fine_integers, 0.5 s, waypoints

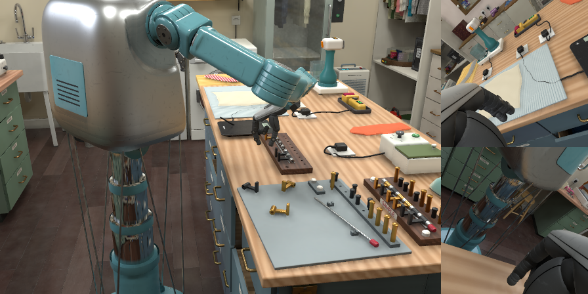R 296 -332 119, 1 -1 -100, -37 93 -1, 13, tips 15 27 125, 15 66 126, 7 44 75. L 479 324 221, 0 0 -100, -97 26 0, 96, tips 15 12 123, 21 -106 124, 4 -106 125. Base. Camera -756 -1137 632, 67 64 -37, 69 -73 0
29650,-33202,11928,-5945,30782,-155,1264,1475,2738,12462,1512,6613,12593,666,4391,7464,47911,32411,22138,-19155,24869,16,9600,1517,1195,12311,2121,-10563,12425,406,-10616,12530,0,0,0

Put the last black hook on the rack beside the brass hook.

19729,-38704,9660,-946,31406,1,1303,1491,2684,12461,1505,6638,12593,662,4335,7409,47927,32433,22127,-19155,24862,32,9600,1514,1194,12311,2123,-10563,12425,406,-10616,12530,9,10,1
